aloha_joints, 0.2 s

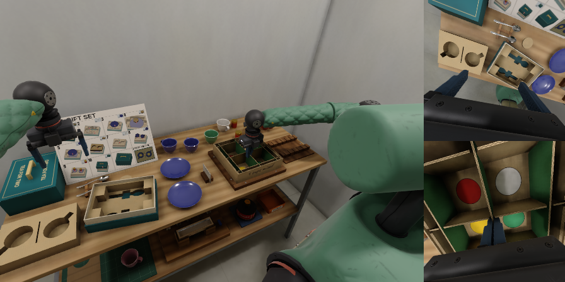R joints 89 58 -94 122 -93 86 -111, 649 -253 67, 0 0 -100, -9 -100 0, 2. L joints 118 66 -105 101 -77 98 -146, 735 474 295, 0 0 -100, 0 -100 0, 110. Torso joints 573. Base. Camera 46 355 755, 68 -43 -59, -52 -85 2
[2.060, 1.152, -1.841, 1.764, -1.350, 1.704, -2.540, 1.00, 1.555, 1.019, -1.641, 2.126, -1.629, 1.498, -1.944, 0.02, 0.573, 0.000, 0.000, 0.000]

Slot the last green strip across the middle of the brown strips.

[2.060, 1.151, -1.841, 1.763, -1.349, 1.705, -2.540, 1.00, 1.554, 1.018, -1.642, 2.123, -1.631, 1.497, -1.945, 0.38, 0.573, 0.000, 0.000, 0.000]
